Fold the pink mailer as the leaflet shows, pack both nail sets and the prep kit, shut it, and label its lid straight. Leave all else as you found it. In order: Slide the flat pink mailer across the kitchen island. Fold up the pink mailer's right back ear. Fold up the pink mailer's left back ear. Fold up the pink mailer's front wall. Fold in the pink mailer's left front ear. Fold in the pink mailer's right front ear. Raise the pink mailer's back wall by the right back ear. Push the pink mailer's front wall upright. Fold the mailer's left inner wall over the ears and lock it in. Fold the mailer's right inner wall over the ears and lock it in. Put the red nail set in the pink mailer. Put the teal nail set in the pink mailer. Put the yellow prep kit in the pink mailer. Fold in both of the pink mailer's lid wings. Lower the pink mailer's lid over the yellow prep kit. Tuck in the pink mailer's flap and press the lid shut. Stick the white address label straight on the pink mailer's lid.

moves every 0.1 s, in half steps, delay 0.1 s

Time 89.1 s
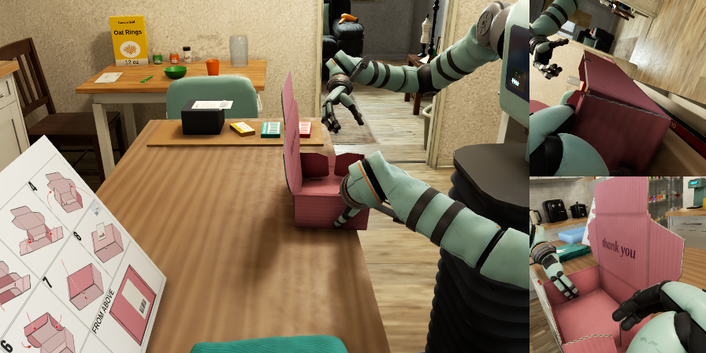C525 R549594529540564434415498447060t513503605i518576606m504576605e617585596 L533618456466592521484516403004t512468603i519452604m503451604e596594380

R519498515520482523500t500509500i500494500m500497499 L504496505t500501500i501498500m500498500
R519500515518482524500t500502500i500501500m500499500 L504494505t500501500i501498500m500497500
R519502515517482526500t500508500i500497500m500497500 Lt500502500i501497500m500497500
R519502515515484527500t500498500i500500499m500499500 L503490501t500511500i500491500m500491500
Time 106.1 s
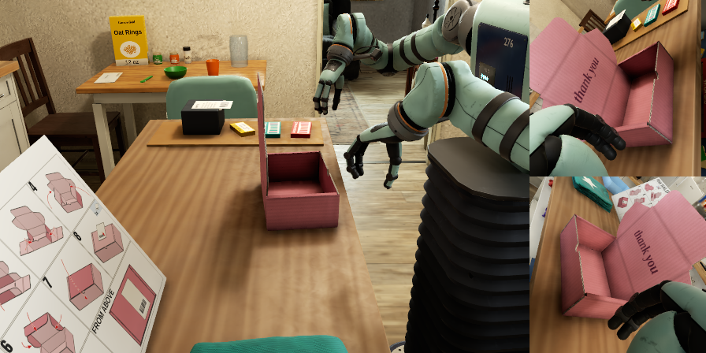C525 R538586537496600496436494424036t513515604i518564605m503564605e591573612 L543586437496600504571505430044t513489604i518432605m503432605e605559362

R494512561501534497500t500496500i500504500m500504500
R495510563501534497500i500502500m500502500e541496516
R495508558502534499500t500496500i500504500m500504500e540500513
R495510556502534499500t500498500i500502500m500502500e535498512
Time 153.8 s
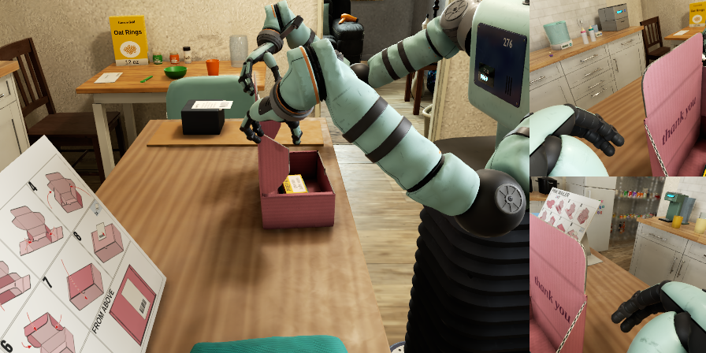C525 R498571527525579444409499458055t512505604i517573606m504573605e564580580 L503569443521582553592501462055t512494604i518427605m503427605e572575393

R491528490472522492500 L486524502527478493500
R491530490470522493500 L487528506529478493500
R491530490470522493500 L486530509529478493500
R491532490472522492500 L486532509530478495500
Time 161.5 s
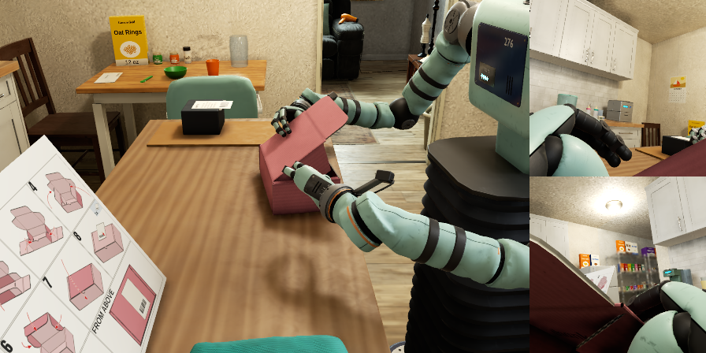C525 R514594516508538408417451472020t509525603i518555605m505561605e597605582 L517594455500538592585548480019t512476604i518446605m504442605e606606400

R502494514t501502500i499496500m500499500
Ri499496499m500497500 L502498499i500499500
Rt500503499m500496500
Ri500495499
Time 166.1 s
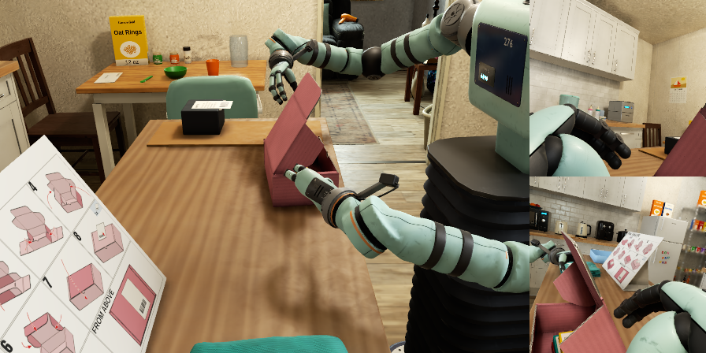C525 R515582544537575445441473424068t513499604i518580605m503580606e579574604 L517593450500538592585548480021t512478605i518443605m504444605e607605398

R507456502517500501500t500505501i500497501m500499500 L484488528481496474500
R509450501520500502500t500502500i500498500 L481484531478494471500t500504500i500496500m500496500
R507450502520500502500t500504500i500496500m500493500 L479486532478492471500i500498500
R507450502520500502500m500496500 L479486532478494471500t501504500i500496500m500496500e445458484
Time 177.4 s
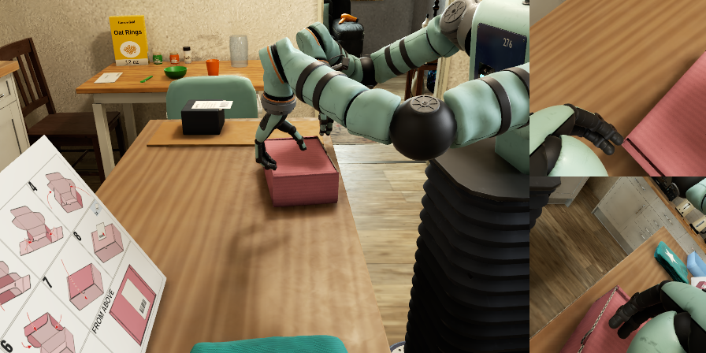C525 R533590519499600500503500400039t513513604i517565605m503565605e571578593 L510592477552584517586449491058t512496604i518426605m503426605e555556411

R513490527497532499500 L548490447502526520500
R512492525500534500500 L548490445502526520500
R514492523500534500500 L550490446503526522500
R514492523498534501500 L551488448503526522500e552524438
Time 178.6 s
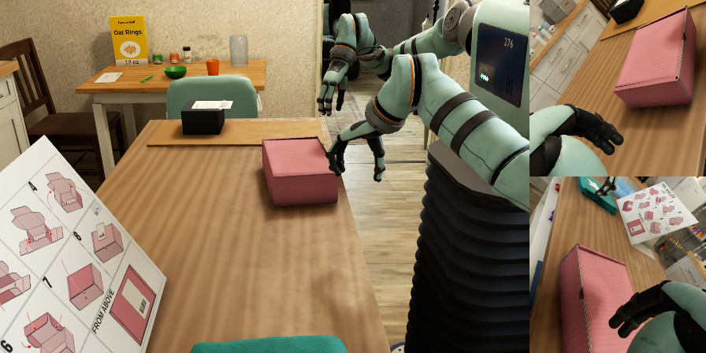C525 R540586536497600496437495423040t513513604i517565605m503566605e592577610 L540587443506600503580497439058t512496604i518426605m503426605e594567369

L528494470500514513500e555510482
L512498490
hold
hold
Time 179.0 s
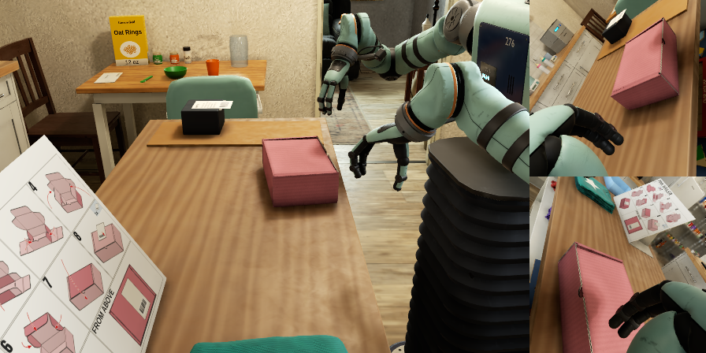C525 R540586536497600496436495423040t513513604i517565605m503566605e593577610 L546586436495600503572506431058t512496604i518426605m503426605e606568365

hold
hold
hold
L503498501502502499500
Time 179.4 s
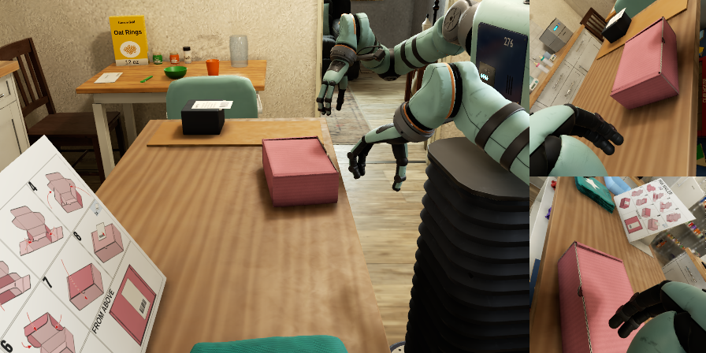C525 R540586537497600496436495423040t513513604i517565605m503566605e593577610 L545586436496600503572505431058t512496604i518426605m503426605e606568365

L501498502
L501498502500500500500
hold
hold
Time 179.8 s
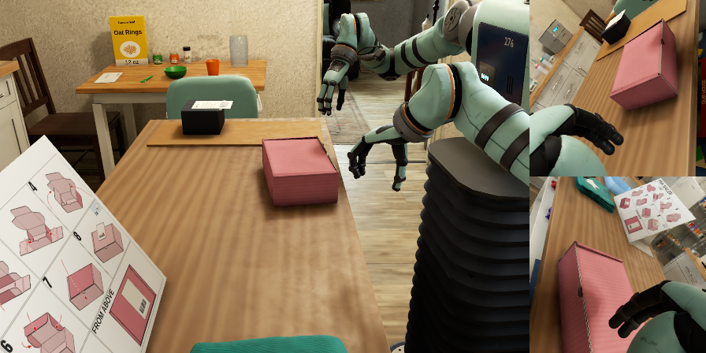C525 R540586537497600496436495423040t513513604i517565605m503566605e593577610 L545586437496600504572505430058t512496604i518426605m503426605e606568365

B500497501
B498487504
B496474507
L504494511 B495462511
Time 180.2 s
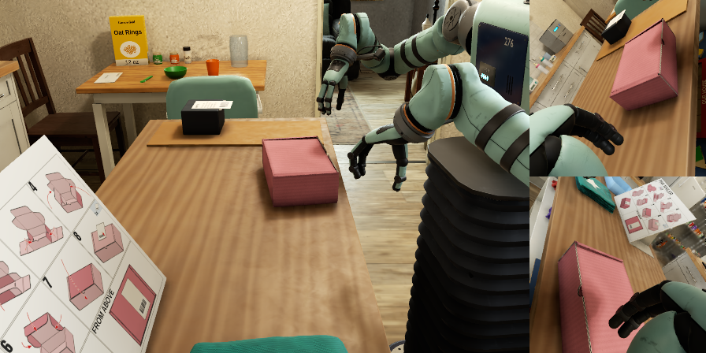C525 R540586538497600497437495423040t513513604i517565605m503566605e592577616 L546587438496600505572506431058t512496604i518426605m503426605e608568370

B493451514
B492444516
B492440517
B492440517
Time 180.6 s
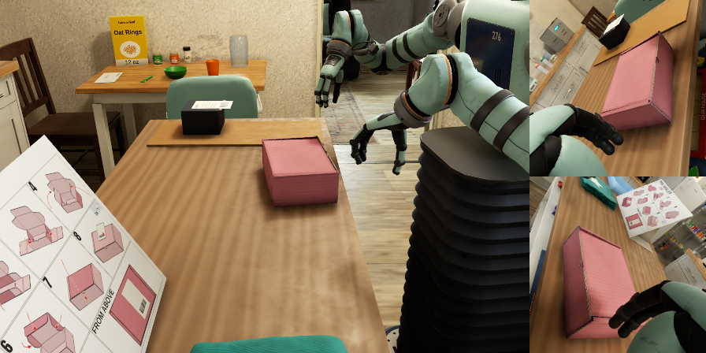C525 R540586558497600495440495420040t513513604i517565605m503566605e588577637 L550586459496600503575505434058t512496604i518426605m503426605e615568393

B492444516
B493450514
B495459511
B496471508
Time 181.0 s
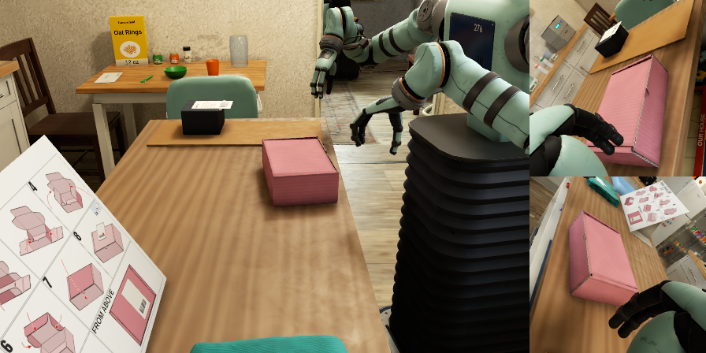C525 R539586578497600495444494417040t513513604i517565605m503566605e583577657 L554586479496600503578505438058t512496604i518426605m503426605e622568414

B498485505
hold
hold
hold
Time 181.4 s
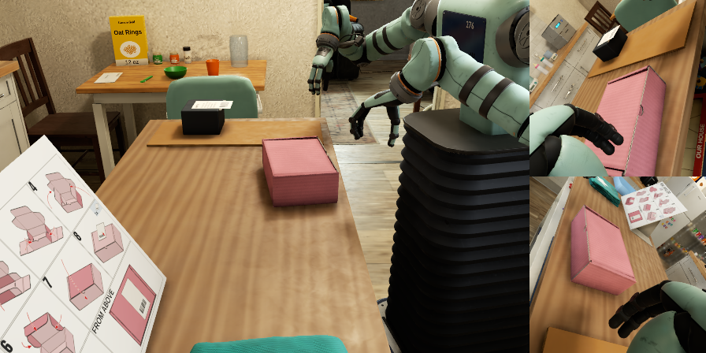C525 R538586582497600495445494417040t513513604i517565605m503566605e581576660 L554586484496600503579505439058t512496604i518426605m503426605e623568418

hold
hold
hold
hold
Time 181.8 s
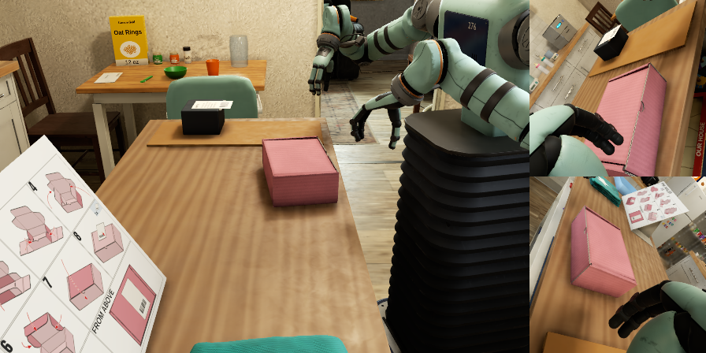C525 R538586581497600495445495417040t513513604i517565605m503566605e582577660 L554586482496600503579505439058t512496604i518426605m503426605e623568418

hold
hold
R465492515495502504500m500499500
R429490533490506507500
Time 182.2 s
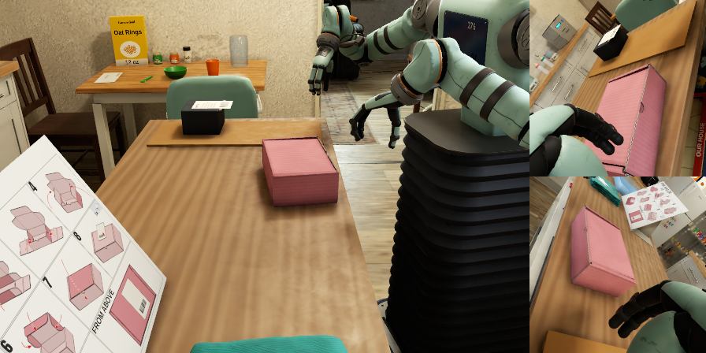C525 R538586581497600495445495417040t513513604i517565605m503566605e582577660 L554586482496600503579505439058t512496604i518426605m503426605e623568418

R416490539488506510500t500505500i500497500m500498500e497520484
R416488539488506510500t500502500i500498500m500498500e491520478
R415488537488508510500t500503500i500498500e485516478
R415488535491508511500t500508499i500495499m500496499e479512475
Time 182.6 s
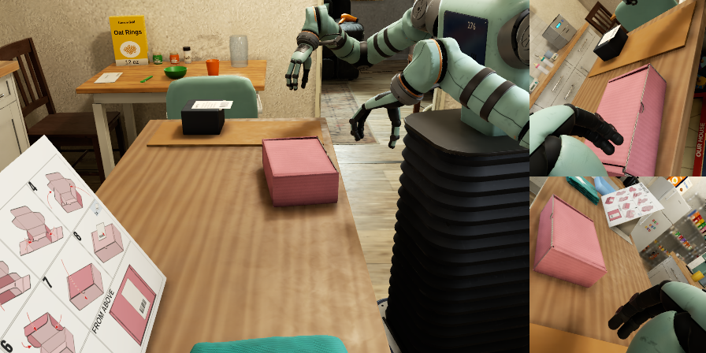C525 R520584588492599487442485420035t513516604i517564605m503564605e582580658 L554586483496600503579505439058t512496604i518426605m503426605e623568418

R415488535491506511500t500502500i500499500m500499500e475510474
R415488537489506512500t500505499i500496499m500497499e472506471
R415488537489508512500t500497500i500501500m500499500e469504470
R415488537489508512500t500498500m500501500e465500469
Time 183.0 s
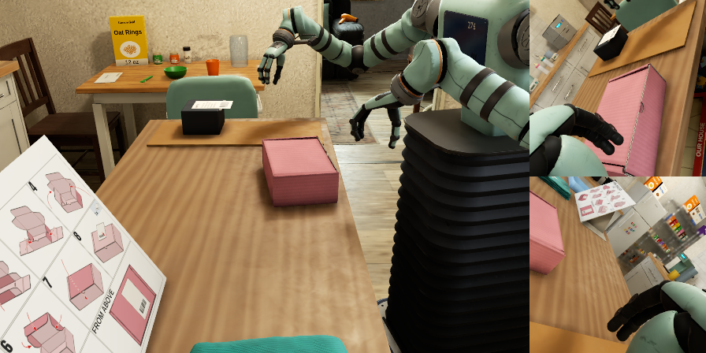C525 R501582596484597480440474424029t513520604i517561605m503562605e576582652 L554586482496600503579505439058t512496604i518426605m503426605e623568418

R415488537488508510500i500501501m500500501e460494467
R422488533490506509500t500499501
R454490519494504508500m500499500
R485496507
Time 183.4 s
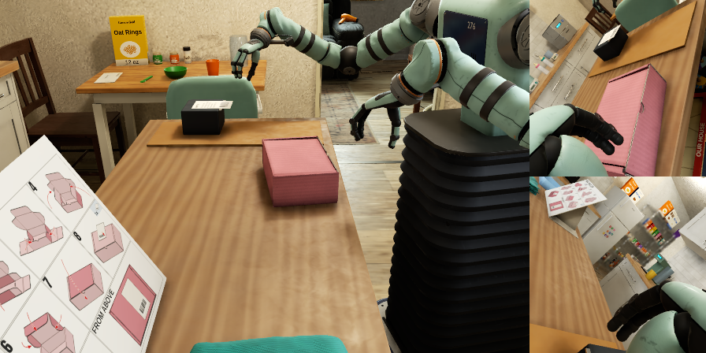C525 R481580604476593472438463430031t513518604i517561605m503561606e568580645 L554586483496600503579505439058t512496604i518426605m503426605e623568418

R501496502501502502500
hold
R504498499499500503500
R506512500488500510500
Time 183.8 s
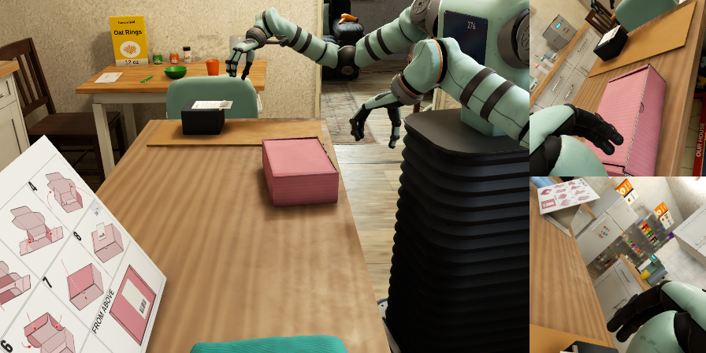C525 R480580604475593472438463431030t513518605i517561605m503561605e568580645 L554586483496600503579505439058t512496604i518426605m503426605e623568418

R511524503479500519500
R514530506474500525500
R514530504474500525500
R514532504474502525500
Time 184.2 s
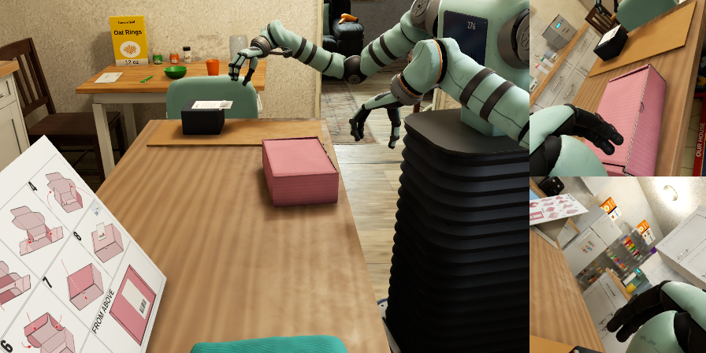C525 R482585604462582458445443438030t513518605i517561605m503561605e577592641 L554586483496600503579505439058t512496604i518426605m503426605e623568418

R514534504472502526500
R509534503472500526500
R505534503474500523500
R495538504474500523500
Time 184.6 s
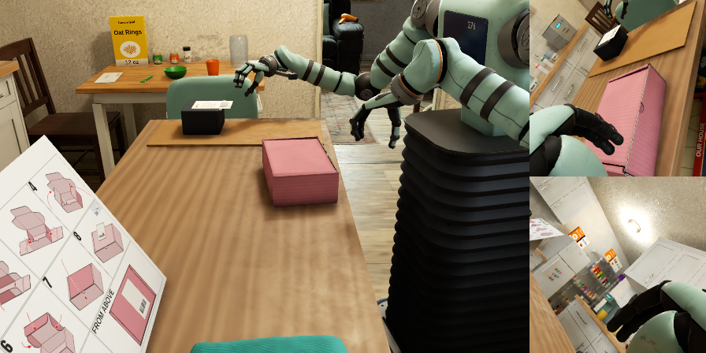C525 R483593605448564443457423453030t513518605i517561605m503561605e583602631 L554586483496600503579505439058t512496604i518426605m503426605e623568418

R485540505476500524500
R474532504481500519500
R468522504487502512500
R465512503494502506500
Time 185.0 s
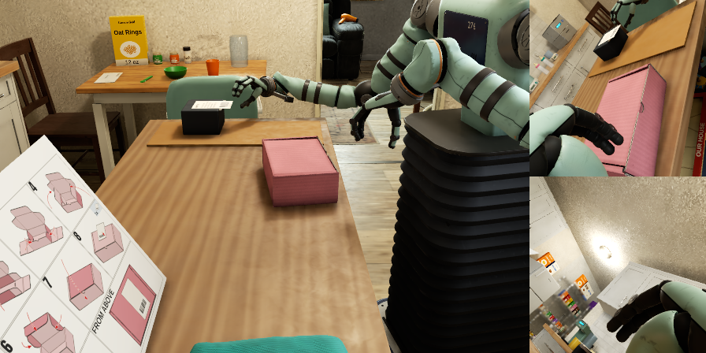C525 R479599605441546434469411466030t513518605i517561605m503561605e580603624 L554586483496600503579505439058t512496604i518426605m503426605e623568418

R467502502t500502500i500498500m500498500
R476496503t500505499i500497499m500499500
R488496502t500501500i500498500m500499500
R496496501
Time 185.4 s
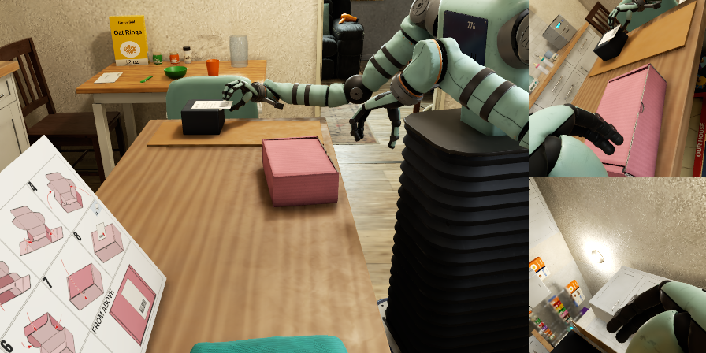C525 R472601605439542433472409469027t513520605i517559605m503560605e572597622 L554586483496600503579505439058t512496604i518426605m503426605e623568418

R501496502
hold
Rt500502500i500498500m500498500
Rt500504499i500497499m500499500
Rt500508499i500495499m500498500
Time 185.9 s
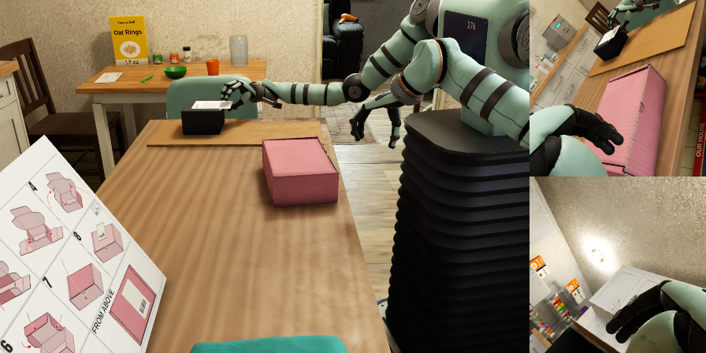C525 R471601606439542433471409469026t513520605i517558605m503559605e571597623 L554586483496600503579505439058t512496604i518426605m503426605e623568418

Rt500503500i500497500m500496500
Rt500502500i500499500m500499500
Rt500499500m500499500
Rt500501500i500499500
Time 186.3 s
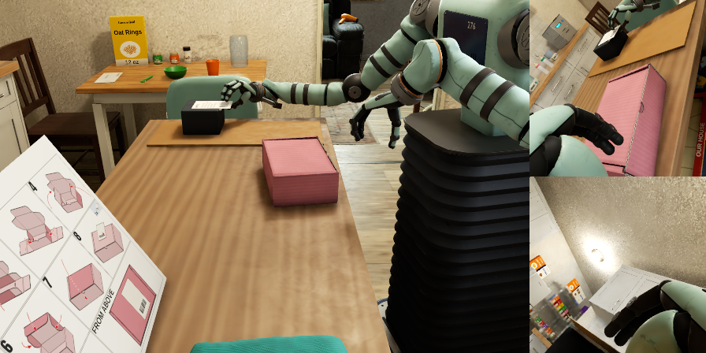C525 R471601606439542433471409469018t513525604i517554605m503556605e571597623 L554586483496600503579505439058t512496604i518426605m503426605e623568418

Rt500505499i500497500m500498500
Rt500501500i500498500m500496500
Rt500502500m500499500
Rt500499500m500499500
Rt500501500
Rt500505498i500497499m500498499
Rt500501500i500498500m500496500
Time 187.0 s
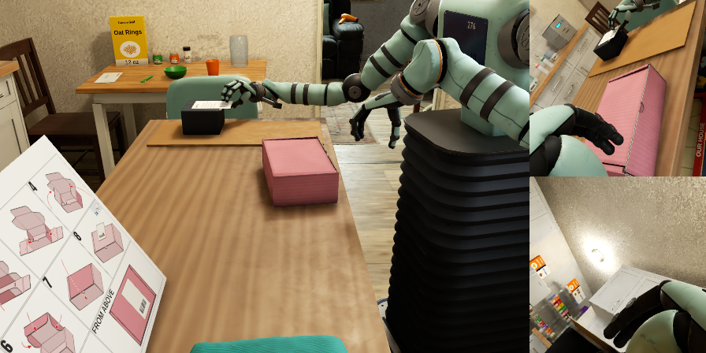C525 R471601606439542433471409469013t513527604i517552605m503554605e571597623 L554586483496600503579505439058t512496604i518426605m503426605e623568418

Rt500501500i500499500m500499500
Rt500504499i500498499m500499499
Rt500498501i501500501m500499500
Rt500499500i500501500m500499500
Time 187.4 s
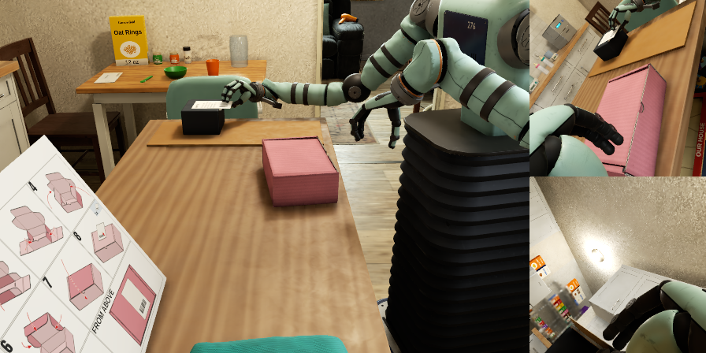C525 R471601606439542433471409469008t513530603i517550604m503552605e571597623 L554586483496600503579505439058t512496604i518426605m503426605e623568418

Rt500502500i500499500m500499500
Rt500499500i500501500m500501500
Rt500502500i500498500m500499500
Rt500505499i500496499
Rt500499501i500500501m500499501
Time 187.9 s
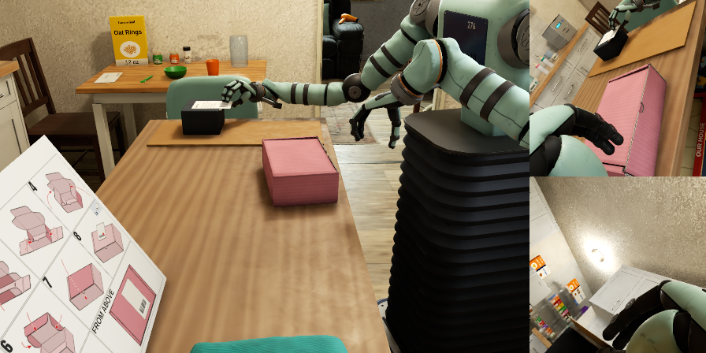C525 R471601606439542433471409469008t513530604i518550605m503551605e571597623 L554586483496600503579505439058t512496604i518426605m503426605e623568418

Rt500498501i500501501m500501501
Rt500502500i500499500m500499500
Rt500499500i500499500m500499500
Rt500504499i500497499m500498499
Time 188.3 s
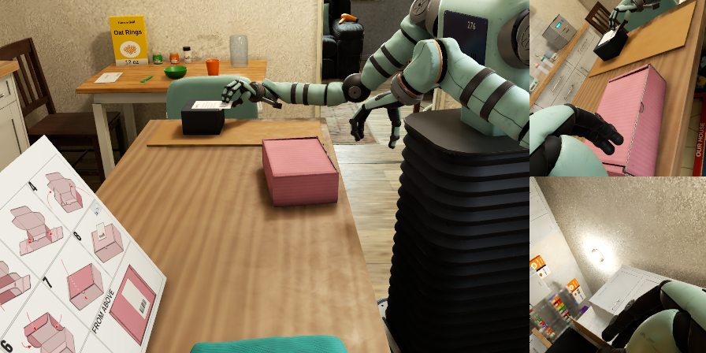C525 R471601606439542433471409469005t513532604i518548605m504550605e571597623 L554586483496600503579505439058t512496604i518426605m503426605e623568418

Rt500500501i500499500m500498500
Rt500502501i500496500m500495500
Rt500502501
Rt500505500i500496500m500495500
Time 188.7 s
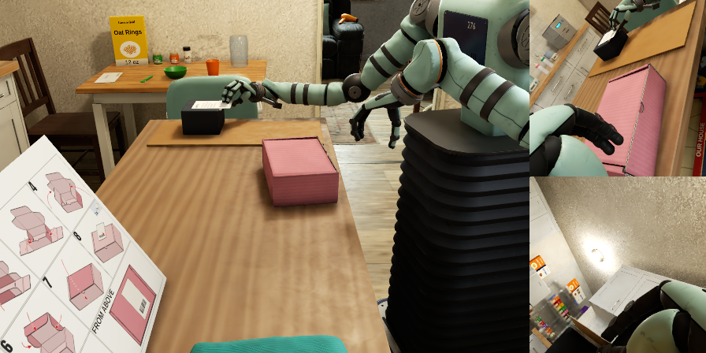C525 R471601606439542433471409469002t513532604i518547605m504547605e571597623 L554586483496600503579505439058t512496604i518426605m503426605e623568418

R502496499t500503499i500499500m500500499
Rt501507497i500497498m500499498
Rt501511495i500494497m500497498
R502494499
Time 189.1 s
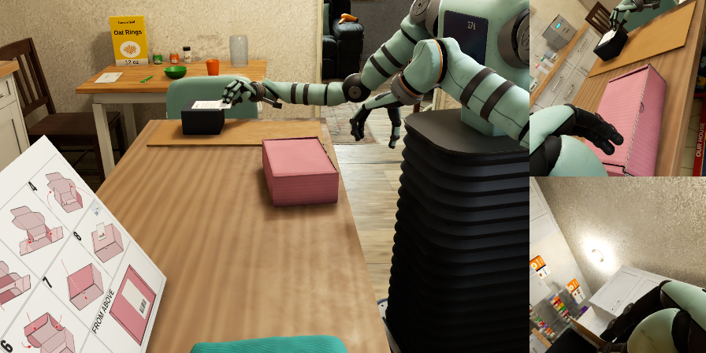C525 R471601606439542433471409469000t513534604i518545605m503546605e571597623 L554586483496600503579505439058t512496604i518426605m503426605e623568418

R506482500
R511468501
R515460500
R516456499t501507498i499494498
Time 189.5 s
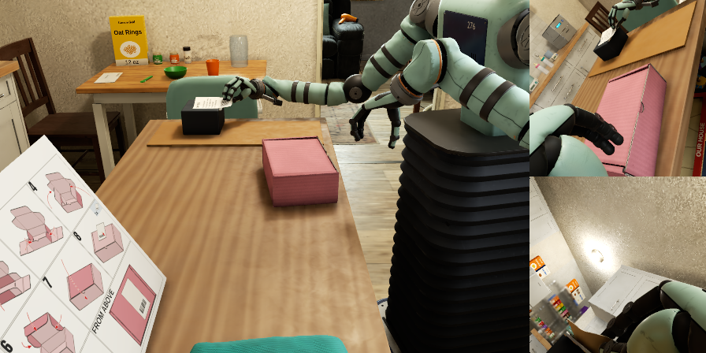C525 R472598605439542433471409469000t513536603i518544605m503545605e572598623 L554586483496600503579505439058t512496604i518426605m503426605e623568418

R525448498
R533442498
R538438494500498500500
R543440489502496499500
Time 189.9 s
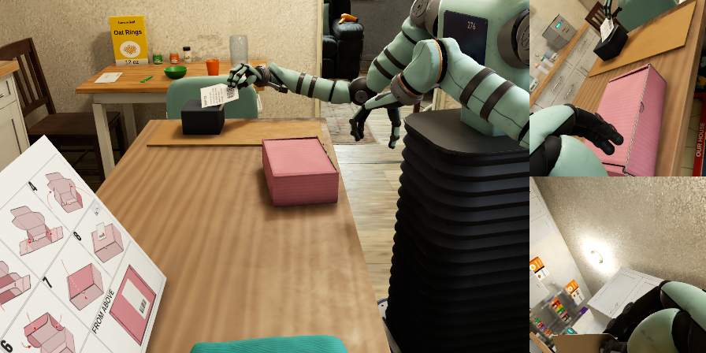C525 R477587605439543433471410469000t513536604i518544605m503545605e578601625 L554586483496600503579505439058t512496604i518426605m503426605e623568418

R550448478506492498500
R560454464511486494500
R568462451516482491500
R576466442517478488500e520494536
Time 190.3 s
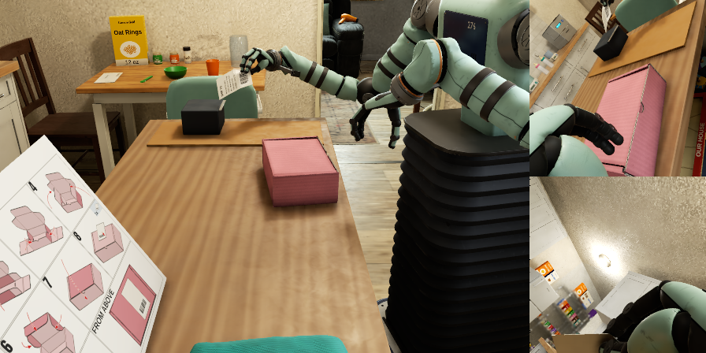C525 R488576600444548433470412462000t513536604i518544605m503545605e584602631 L554586483496600503579505439058t512496604i518426605m503426605e623568418

R579468437519476488500e512488538
R579468437521476487500i499493497m501497498e504480541
R579468437521476487500
R579468437519476488500
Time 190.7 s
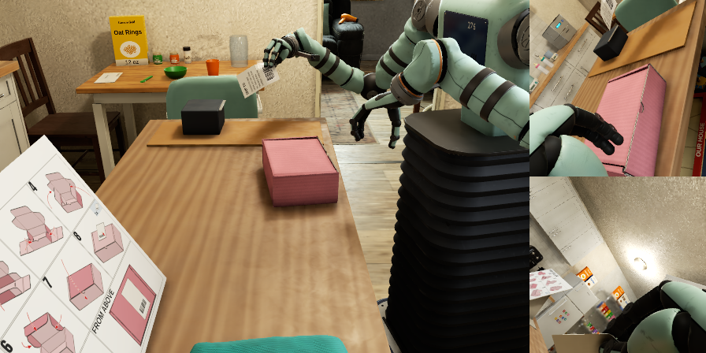C525 R507569585462564434470424443000t513536604i518544605m504545605e587598642 L554586483496600503579505439058t512496604i518426605m503426605e623568418

R578468435519476488500
R574472441519476488500
R545482465512486492500
hold
